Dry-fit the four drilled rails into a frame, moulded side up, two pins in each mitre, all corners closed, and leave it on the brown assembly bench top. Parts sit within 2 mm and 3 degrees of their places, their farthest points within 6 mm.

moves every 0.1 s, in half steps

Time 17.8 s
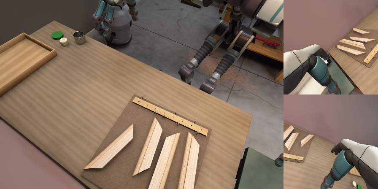C555 R483589389500600500429500430119t521486652i530630654m506630655e472586507 L604607288499600500571501570119t522514652i530370654m506370654e708625330

hold
B501498502
B502493507
B505486514
B508479520
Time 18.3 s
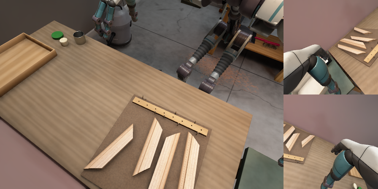C555 R483589386500600500431500428119t521486652i530630654m506630655e469586505 L607607288499600500569501572119t522514652i530370654m506370654e709625333

B510474526
B511470530
B512467533
B513465534
B513466534
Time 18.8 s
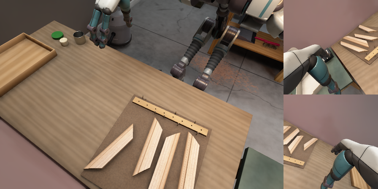C555 R480589375500600500439500420119t521486652i530630654m506630655e453586493 L614607293499600500561501579119t522514652i530370654m506370654e711625348

B513468533
B511471529
B509475525
B507481519
B505488512
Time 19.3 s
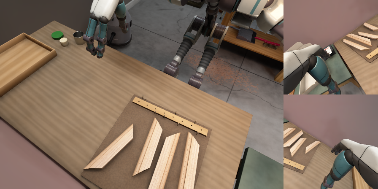C555 R478590367500600500447500415119t521486652i530630654m506630655e440586479 L619607296500600500553501584119t522514652i530370654m506370654e711625361

B502495505
hold
hold
hold
hold
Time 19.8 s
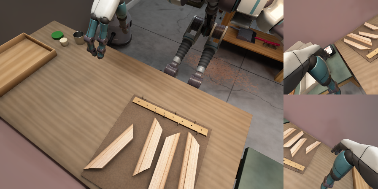C555 R478589366500600500447500415119t521486652i530630654m506630655e439586478 L620607296499600500553501585119t522514652i530370654m506370654e711625362

hold
hold
hold
hold
Li499500500m500506500
Li496500500m500535495
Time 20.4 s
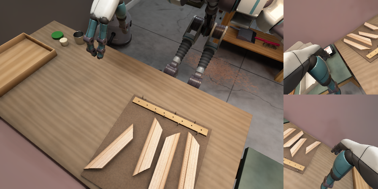C555 R478589366500600500447500415119t521486652i530630654m506630655e439586478 L620607297500600500553501585119t522514652i529370654m506374654e711625362

Li494500499m501564471
Li493500499m502563449
Lm503538447
hold
Lm501503487
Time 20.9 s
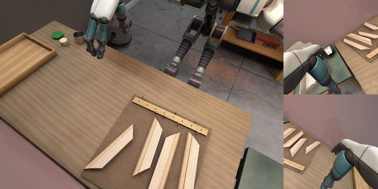C555 R478589366500600500447500415119t521486652i530630654m506630655e439586478 L620607297500600500553501585086t522514652i522370652m509445595e711625362

Lm500501496
hold
hold
Le512484505
Le524466510
Le534458516
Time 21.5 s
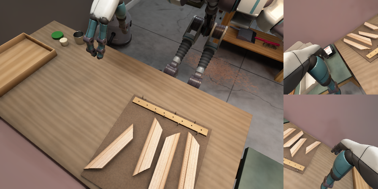C555 R478590366500600500447500415119t521486652i530630654m506630655e439586478 L620607296500600500553500585086t522514652i522370652m509446593e713621363

Le528458514
Le527462515
Le524462514
Le524464514
Le521468514
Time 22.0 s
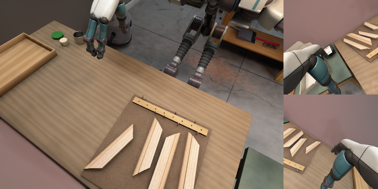C555 R478590366500600500447500415119t521486652i530630654m506630655e439586478 L620607297500600500553500585086t522514652i522370652m509446593e719611367

Le515472510
Le516470512
hold
L502500499e512478509
Le512476509
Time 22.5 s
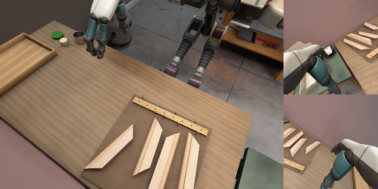C555 R478589366500600499447500415119t521486652i530630654m506630655e439585478 L620607297500600500553500585086t522514652i522370652m509446593e723605369

Le512476509
Le508480507
Le508482507
Le508482507
hold
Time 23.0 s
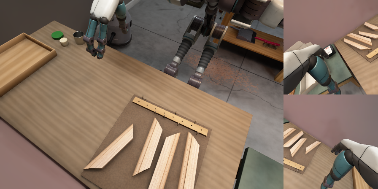C555 R478589366500600500447500415119t521486652i530630654m506630655e439585478 L620607296500600500553500585086t522514652i522370652m509446593e725599371

Le508486507
L500502500
hold
hold
hold
hold
hold
Le510476510
Le510476510
Le510476510
Le510476510
Le510476510
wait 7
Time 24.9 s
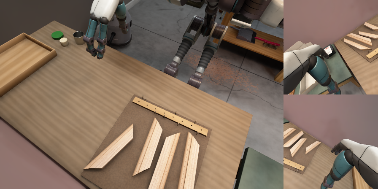C555 R478589366500600500447500415119t521486652i530630654m506630655e439585478 L620607296500600500553501585086t522514652i522370652m509446593e725598372

R501512486500492500500t500502501i500498501m500497500 L491506505493510499500t500497501i500510502
R502524470500482500500t500506501i500494501m500494500 L479512512486522499500t500494501i500513502
R503538451500470500500t500509501i500491501m500491500 L467518516480534497500t500491501i500515501
R505546438497462499500t500510501i500490500m500490500 L458522519474542498500t500490500i500512500
R507558425497454499500t500510500i500490500m500489500 L448528522467552498500t500490500i500511500
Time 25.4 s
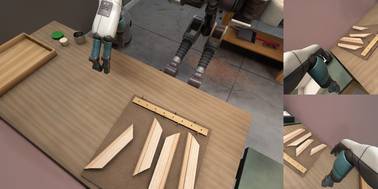C555 R479596356500600499465500406104t522496653i530619655m506621654e440591474 L613610299500599485571510570067t522504653i522388654m509446593e727599374

R508564418497450499500t500511500i500490500m500489500 L444534526464558497500t500490500i500510497
R507568414497448499500t500511500i500490500m500489500e514542458 L442534527464562497500t500489500i501510491
R507568414497448499500t500511500i500490500m500489500 L444534526462562498500t500490499i502510486
R507568414497448499500t500503500i500499500m500499500 L444534526462562498500t500490495i502509484
R507566414497446499500t500513500i500493500m500496500 L444536526462562498500t501489488i502509490
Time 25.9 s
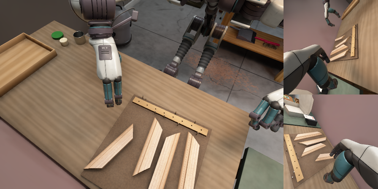C555 R481615332501600499516499401075t522511653i530606655m506607654e444602461 L596619305486587453597522511040t522486650i524407637m509446593e730602376

R506568412497446499500t499500500i500498500 L445536524462562498500t502488482i502509495
R506568412497448499500t500502500i500496500m500495500 L447536520464560497500t502491485i502510499e490504490
R507566414497448499500t500506500i500495500 L454532516469552497500t501492492i501510500
R508562418496450500500t501520498i500488499m500494499 L462522514474542498500t500492497i501510500
R507554430496458500500t500499500i500499500m500499500 L474518512483530498500t500491499i500505500
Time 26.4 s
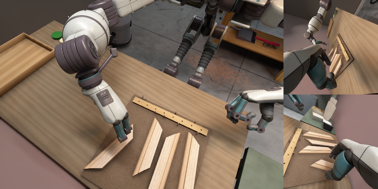C555 R484632310503600498560497420051t522526653i530595654m506600654e459611439 L583626309464572441591514461017t524471634i526422635m509446593e728604374

R506544444498466501500t500493500i500504500 L483510507488520500500i500504500
R504528461498476501500 L493504504t500493500
R502518474499484503500 Lt500492500
R499508489499492503500 Lt500499499i501505498m500500499
L498500501t500502500i500500499m500499500
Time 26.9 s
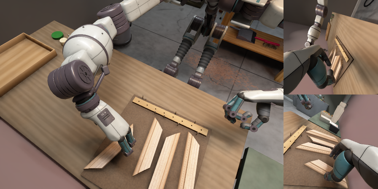C555 R484638302503600498572496431065t521515653i530601655m506601654e471610426 L582627309460570441589512455006t524462633i527426635m509446593e727605373

Lt500501500i500499500
R500500500 Lt500497500m500500501
Lt500498500i500500501
Lt501493497i501507497m500501498
Lt500498500i500499500m500500499
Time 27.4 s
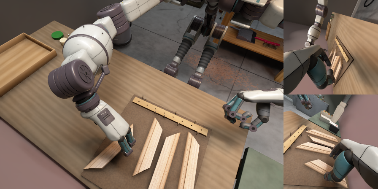C555 R484638302502600498572497431066t521515653i530601655m506601654e471610427 L581627309460570441589512455004t524461633i527426635m509446593e727605373

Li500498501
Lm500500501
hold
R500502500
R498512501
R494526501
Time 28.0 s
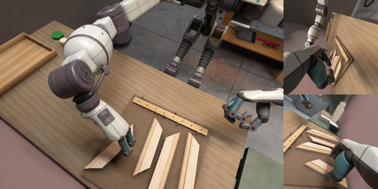C555 R484639302502600498572497431066t521515653i530601655m506601654e471611427 L581627309460570441589512455004t524459633i527424636m509446593e727605373

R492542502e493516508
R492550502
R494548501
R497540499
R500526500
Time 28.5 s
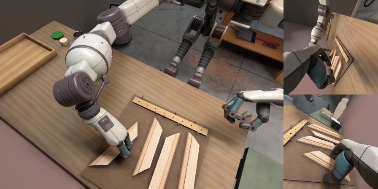C555 R483651302503600498572497431066t521515653i530601655m506601654e470616428 L581627309460570441589512455004t524459633i527424636m509446593e727605373

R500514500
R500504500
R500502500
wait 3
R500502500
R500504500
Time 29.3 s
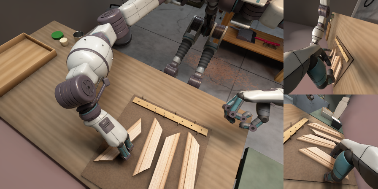C555 R483653302502600498572497431066t521515653i530601655m506601654e470618428 L581627309460570441589512455004t524459633i527424636m509446593e727605373

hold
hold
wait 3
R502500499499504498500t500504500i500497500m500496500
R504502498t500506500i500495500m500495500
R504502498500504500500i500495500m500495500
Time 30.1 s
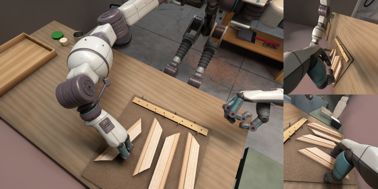C555 R483653302503600497571496429061t521517653i530599655m506598655e470618429 L581627310460570441589512455004t524459633i527424636m509446593e727605373

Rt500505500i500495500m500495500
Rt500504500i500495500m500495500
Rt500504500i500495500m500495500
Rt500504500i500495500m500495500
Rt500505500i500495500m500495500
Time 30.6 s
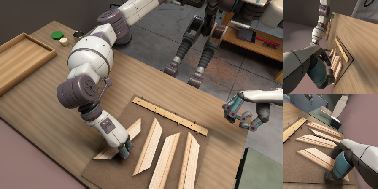C555 R483653302502600498570497429049t521522653i530591655m506591655e470618429 L581627310460570441589512455004t524459633i527424636m509446593e727605373

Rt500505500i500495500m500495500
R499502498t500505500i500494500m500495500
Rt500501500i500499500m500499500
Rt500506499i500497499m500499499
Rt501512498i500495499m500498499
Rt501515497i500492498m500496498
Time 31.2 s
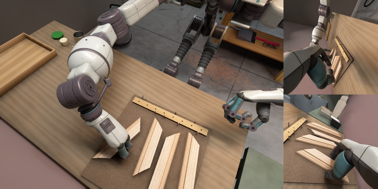C555 R483653302502600498570497429042t521525653i530587655m506587654e470618429 L581627310460570441589512455004t524459633i527424636m509446593e727605373

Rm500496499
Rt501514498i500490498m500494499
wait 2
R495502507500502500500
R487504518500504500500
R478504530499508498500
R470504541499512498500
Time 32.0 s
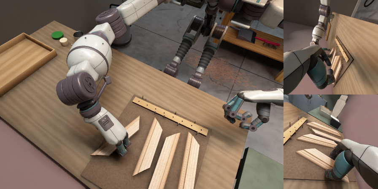C555 R481653305502600497568496427041t521525653i530586655m506587655e466620433 L581627309460570441589512455004t524459633i527424636m509446593e727605373

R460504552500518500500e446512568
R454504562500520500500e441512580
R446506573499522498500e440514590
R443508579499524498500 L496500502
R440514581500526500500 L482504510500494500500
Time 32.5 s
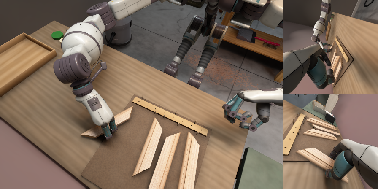C555 R469653322502600496553496415039t521526653i530586655m506586655e451623453 L581627310460570441589512455004t524459633i527424636m509446593e726605373

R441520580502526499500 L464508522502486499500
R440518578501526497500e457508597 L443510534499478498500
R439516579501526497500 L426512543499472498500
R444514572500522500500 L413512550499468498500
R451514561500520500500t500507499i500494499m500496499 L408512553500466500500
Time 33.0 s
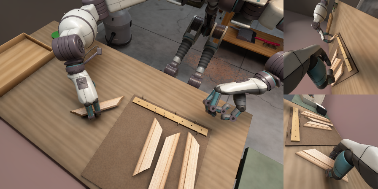C555 R455654340501600496534496406037t521528653i530585655m506586655e440624477 L569629317472571435595512471004t524459633i527424636m509446593e716608364

R460514552502516499500 L402514554498462501500e384528427
R465514544502514499500 L398516556497460499500e352532422
R474514532499510498500 L397514557497460499500e336526426
R480514522499508498500 L399516558499462498500e326516436
R487514514 L402512554499462498500e319508449
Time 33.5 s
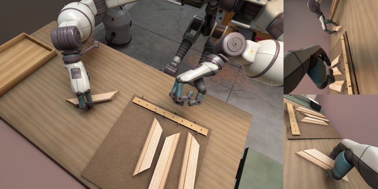C555 R447654351501600496522496402038t521528653i530586655m506586655e437624488 L542633332497571429599512508004t524459633i527424636m509446593e679614345

L402516554499462498500e316482460
L402514554499462498500e312446473
L402514554499462498500e312434489
L405514552497464499500e319458506
L418512545497468499500e343488518
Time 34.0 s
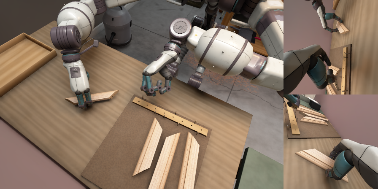C555 R446654352501600497521497402038t521528653i530586655m506586655e437624489 L520636345518571432592513538004t524459633i527424636m509446593e631605339

L435512536499474498500e375504521
L453508523501482497500e414504518
L470508516501490497500e448504513
hold
hold
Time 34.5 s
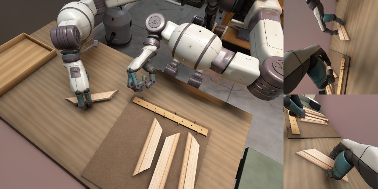C555 R446654352501600497521497402038t521528653i530586655m506587655e437624489 L507638353531570436583512554004t524459633i527424636m509446593e611606342

L499502498500500500500
hold
hold
L499502498
hold
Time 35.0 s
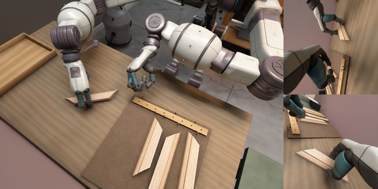C555 R446654352501600497521496402038t521528653i530586655m506587655e437624489 L507638353531570436583512554004t524459633i527424636m509446593e611606342

hold
hold
hold
L496502497
L496504497
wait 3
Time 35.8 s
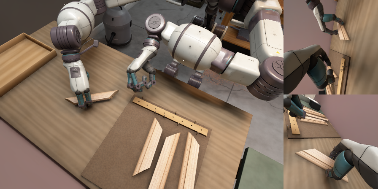C555 R446654352501600497521497402038t521528653i530586655m506587655e437624489 L507639352531570436583512554004t524459633i527424636m509446593e611606342

R496508500
R496504500
R492504502
R484504504t500503500i499496499
R476504506
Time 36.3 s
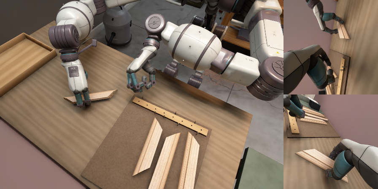C555 R444654352501600497521496402038t521527653i530585655m506585655e437624489 L507639352531570436583512554004t524459633i527424636m509446593e611606342

R472504506
R474506507t500505499m500498499
R478506505e498494508
R486506503
hold
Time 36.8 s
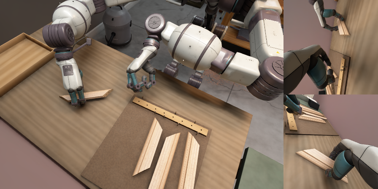C555 R439654354501600496521496402037t522527653i529585654m506585654e436623491 L507639352531570436583512554004t524459633i527424636m509446593e611606342

hold
Rm500499499
Rt500506499
Rt500508499i500495499m500497500
hold
Rt500510499i500493499
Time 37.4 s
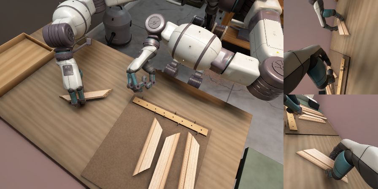C555 R439654354501600497521496402036t522528653i529585654m506585655e436623491 L507639352531570436583512554004t524459633i527424636m509446593e611606342

R498504501m500497499
R498500501t500505499i500497499m500500499
R497496499t500498500i500504500m500505500
R499480498t500492500i501509500m500509500
R504466503t500492500i501510500m500508500
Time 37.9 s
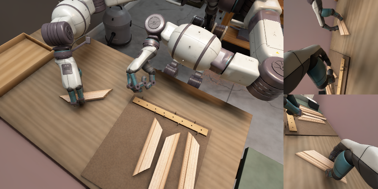C555 R439651354501600496521496402045t521526653i530590655m505591654e436622491 L507639352531570436583512554004t524459633i527424636m509446593e611606342

R520466523500502500500i500506500
R538480545i500502500
R544492551500502500500
R539498547500502500500
R525506529500502500500e496496534
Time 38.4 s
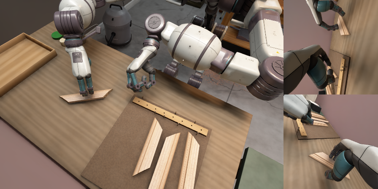C555 R448647365500600496519496402052t521522653i530594654m505594654e435621500 L507639352531570436583512554004t524459633i527424636m509446593e611606342

R511512512
hold
hold
hold
hold
hold
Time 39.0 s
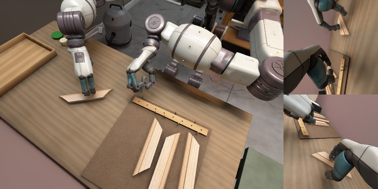C555 R448648365500600496519496402052t521522653i530594654m505594654e434621502 L507639352531570436583512554004t524459633i527424636m509446593e611606342

R500504500
R500510500
R500514500
R500514500
R500516500
